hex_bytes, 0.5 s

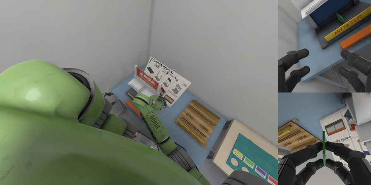R 169 624 267, 63 72 29, -29 -13 95, 0, tips 18 -8 146, 18 7 147, -18 7 147, -18 -8 146. L -231 712 339, 62 52 59, 35 49 -80, 57, tips 19 36 146, 18 -36 146, -18 -36 147, -18 36 146. Base. Camera 839, 0 87 49, 100 0 0

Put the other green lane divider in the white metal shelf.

A81D0D5FB66A83B498FFF8008008008008008008008008008008008007F77FB8018008008008C6800800800800800800800800800800800800800800800
